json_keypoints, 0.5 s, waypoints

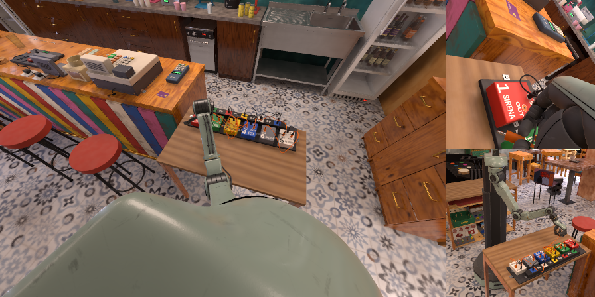R 516 515 95, 16 -11 -98, 52 85 -1, 0, tips 22 43 128, 24 68 131, 8 53 78, -13 51 69. Base. Head 38 57. Camera 86 43 772, 44 34 -83, 61 -79 0
{"arm": {"points": [497.8, 528.8, 212.4, 511.2, 507.0, 94.8, 521.6, 524.0, 94.5], "thumb": [22.3, 43.3, 128.4], "index": [24.4, 68.4, 130.5], "middle": [8.4, 53.1, 77.6], "ring": [-13.2, 50.8, 68.7]}, "base": [0.0, 0.0, 0.000], "head": [0.655, 0.988]}

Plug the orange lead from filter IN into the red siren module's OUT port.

{"arm": {"points": [484.1, 594.0, 217.2, 558.9, 554.5, 131.5, 565.9, 573.3, 131.3], "thumb": [23.6, 49.4, 125.4], "index": [25.5, 61.3, 126.3], "middle": [8.4, 54.2, 76.6], "ring": [-14.2, 51.8, 67.7]}, "head": [0.653, 0.988]}
